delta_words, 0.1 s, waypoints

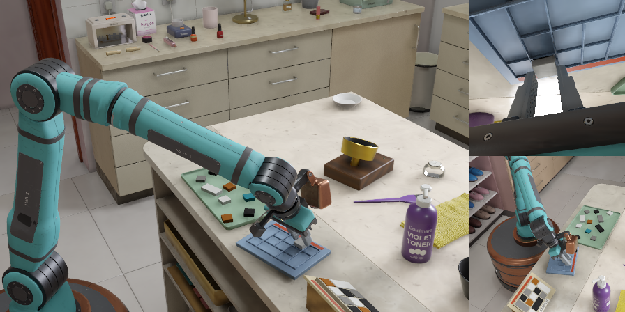R 136 813 1109, 32 89 32, -70 0 71, 26. Camera 849, -1 47 88, 100 3 0

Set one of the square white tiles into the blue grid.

R down 4 away 1 close 8
